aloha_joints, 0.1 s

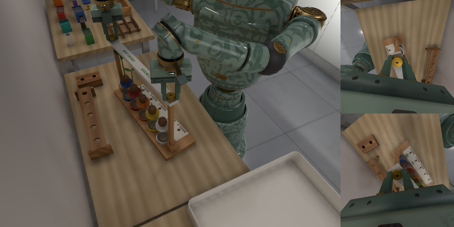R joints 129 80 -97 115 156 -137 48, 392 -402 320, 0 0 -100, -65 76 0, 25. L joints 104 -5 -66 54 136 -144 -29, 558 -26 320, 0 0 -100, 59 -81 0, 27. Torso joints 280. Base. Camera 984 238 821, -55 -35 -76, -52 85 -1
[1.808, -0.086, -1.156, 0.945, 2.373, -2.516, -0.505, 0.25, 2.256, 1.392, -1.697, 2.008, 2.715, -2.383, 0.834, 0.23, 0.280, 0.000, 0.000, 0.000]

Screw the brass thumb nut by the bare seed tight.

[1.803, -0.087, -1.144, 0.946, 2.375, -2.532, -0.973, 0.16, 2.317, 1.392, -1.765, 2.013, 2.706, -2.363, 1.316, 0.14, 0.280, 0.000, 0.000, 0.000]
